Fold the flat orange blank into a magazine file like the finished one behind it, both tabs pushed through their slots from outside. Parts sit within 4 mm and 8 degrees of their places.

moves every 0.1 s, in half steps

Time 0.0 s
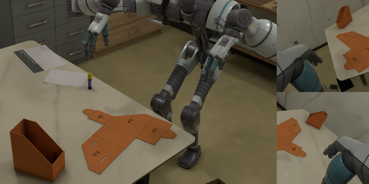C532 R464723711500600500444501417119t521486652i530630654m506630655e423713824 L596710645499600500555501584119t522514652i530370654m506370654e708716678

hold
R500496500 L500496500
R500486500e502494499 L500486500e496494498
R500472500e503484498 L501472502e495484499
R501458502e506470499 L501460502e496472500
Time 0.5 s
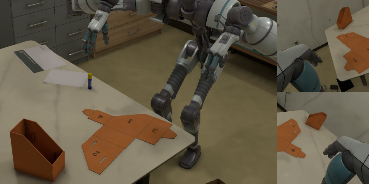C532 R464719711500600500444500417119t521486652i530630654m506630655e423711823 L596706645499600500555501584119t522514652i530370654m506370654e707714678

R501452502e506462499 L501452502e492468498
R501442502498500501500e505456497 L500442500498500501500e487464494
R500448500e505460497 L500446500e487468494
R500450500e505460497 L500450500e488466496
R499454498e504456500 L500454500e492462498
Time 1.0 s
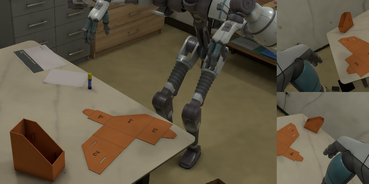C532 R464705711500600500444500417119t521486652i530630654m506630655e425701823 L596692645499600499555502584119t522514652i530370654m506370654e705706677

R500454500e504456500 L500454500e495460499
R500458500e503460501 L500458500e496462500
R500460500e503462501 L500460500e496464500
R500464500e503464501 L500464500e496466500
R500464500e503464501 L500464500e495468499
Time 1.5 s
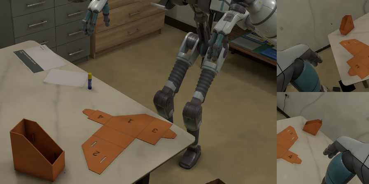C532 R464695711500600500444500417119t521486652i530630654m506630655e425691823 L596682645499600499555501584119t522514652i530370654m506370654e704697676

R500466500e503466501 L500466500e496470500
R500466500e503466501 L500466500e496470500
R500466500e504468500 L500468500e497470502
R500464500e505464501 L500464500e496466500
R500462500e504460502 L499462498e497464502
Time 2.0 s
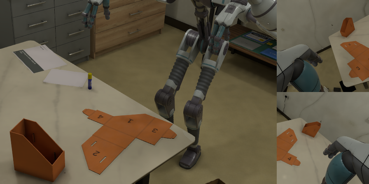C532 R464686711500600500444500417119t521486652i530630654m506630655e426682823 L596673645499600499555502584119t522514652i530370654m506370654e703689676

R500464500e505460504 L500464500e497464502
R500466500e505462504 L500466500e498466504
R500472500e506464506 L500472500e501466506
R500484500502500499500e505470509 L499484498502500499500e505470509
R499498498e505488504 L499498498e501486506
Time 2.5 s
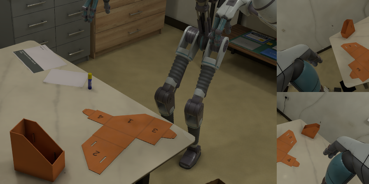C532 R464679711500600501445501417119t521486652i530630654m506630655e427673825 L596666645499600500555500584119t522514652i530370654m506370654e703680678

R499502498
hold
hold
hold
B501500500
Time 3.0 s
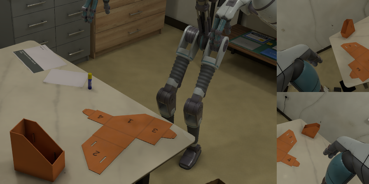C532 R464680711500600501445501417119t521486652i530630654m506630655e428673825 L596667644499600500555500584119t522514652i530370654m506370654e703680678

B508503502
B521507506
B536512510
B549517513
B557520514
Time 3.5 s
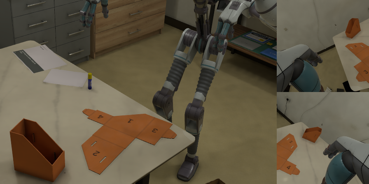C532 R463679692500600500447500415119t521486652i530630654m506630655e424673808 L597666629499600499552501585119t522514652i530370654m506370654e703680668

B560521515
B558520515
B552518514
B543514511
B530510508
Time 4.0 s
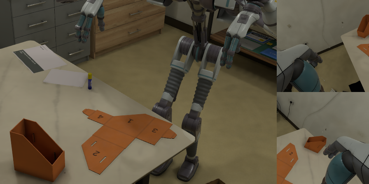C532 R462680657500600501451501413119t521486652i530630654m506630655e418673770 L599667600499600500548500588119t522514652i530370654m506370654e703680644

L500496507 B515505504
hold
hold
hold
hold
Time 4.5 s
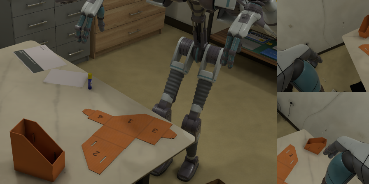C532 R463679656500600500451500413119t521486652i530630654m506630655e417673766 L599666601499600499548501588119t522514652i530370654m506370654e703680641

hold
hold
hold
hold
hold
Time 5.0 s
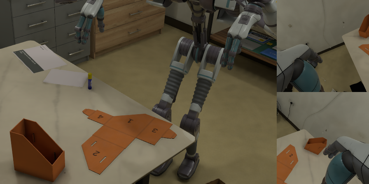C532 R462679655500600501451501413119t521486652i530630654m506630655e417673765 L599667599499600500548501588119t522514652i530370654m506370654e703680641

hold
hold
Li498500500m500512500
Li495500500m500541491
Li493500499m501566465
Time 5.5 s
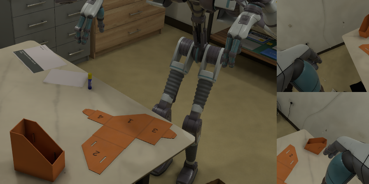C532 R462680655500600501451501413119t521486652i530630654m506630655e417673765 L599667599499600500548501588108t522514652i526371653m506400650e703680641

Li494500499m502557445
Lm500531456
hold
Lm501502490
Lm501501493
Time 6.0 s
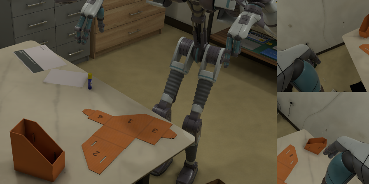C532 R462680655500600501451501413119t521486652i530630654m506630655e417673765 L599667599499600500548501588086t522514652i522371653m508445596e703680641

hold
Rm500499500
Ri498500500m500485501
Ri495500500m500447484
Ri493500499m502430455
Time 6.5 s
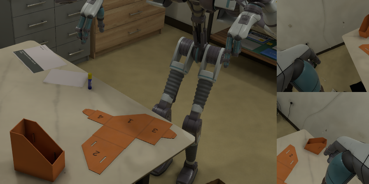C532 R462680655500600501451501413104t521486652i526629653m505591647e417673765 L599667599499600500548501588085t522514652i522371653m509446593e703680641

Ri494500499m503447446
Rm502478461
hold
Rm500498492
Rm500500494
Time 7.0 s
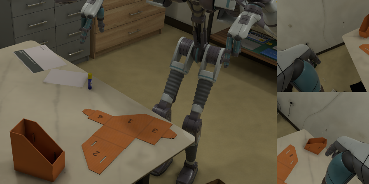C532 R462680655500600501451501413085t521486652i522629653m508554596e417673765 L599667599499600500548501588085t522514652i522371653m509446593e703680641

hold
hold
R502502499
R506504499501500497500
R511508498502498492500
R513510499503498489500e499500505
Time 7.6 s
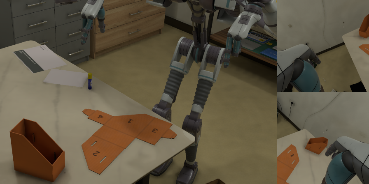C532 R464680655503600501452502412086t521486652i522629653m508554593e417673765 L599667599499600500548501588085t522514652i522371653m509446593e703680641

R518512499502498487500e499496505
R523512500502496485500e499498505
R529518501503496482500e500502504
R531518500504496479500e500502504
R535520500504498476500e500502504
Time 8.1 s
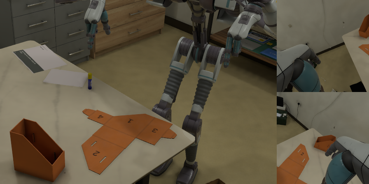C532 R471684655517599504455511411086t521486652i522629653m508554593e417673766 L599667599499600500548501588085t522514652i522371653m509446593e703680641

R540518501506498471500e500502504
R546516503506498468500e500502507
R549516503507498465500e497504511
R551514504508500463500e499504510
R551508504508502460500e499504510
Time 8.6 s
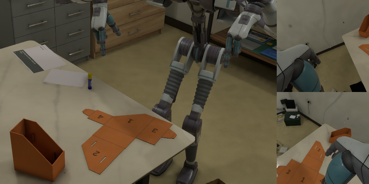C532 R484688656543590510462528412086t521486652i522629653m508554593e417674768 L599667599499600500548500588085t522514652i522371653m509446593e703680641

R552502506511502456500e499502510
R554500505511504452500e498504513
R554492505513508448500e499504514
R550486502515510447500e499504514
R549478501516512446500e500504512
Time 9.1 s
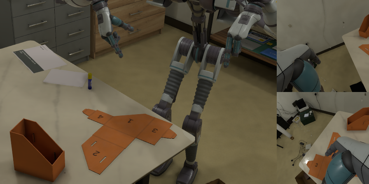C532 R499686657576563515474551418086t521486652i522629653m508554593e417674770 L599666599499600500548501588085t522514652i522371653m509446593e703680641

R545474496519514442500e500506512
R537466492520516441500e498504515
R527460486523518437500e499506514
R517454482525522436500e501508513
R506452475526524435500e500506516
